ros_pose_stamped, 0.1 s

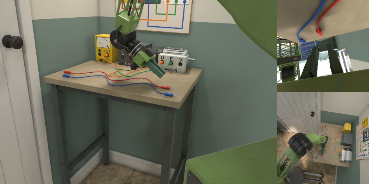R 731 -34 57, -56 -56 -61, 71 -70 0, 24. Base. Camera -90 436 336, 86 -37 -35, -39 -92 3
pose: {position: {x: 0.7306, y: -0.0339, z: 0.0567}, orientation: {x: 0.829, y: 0.346, z: -0.406, w: 0.169}}
gripper: {position: 0.0241}
base: {forward: 0.0000, left: 0.0000, turn_left: 0.000}

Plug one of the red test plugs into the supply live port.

pose: {position: {x: 0.7270, y: -0.0368, z: 0.0489}, orientation: {x: 0.833, y: 0.347, z: -0.397, w: 0.167}}
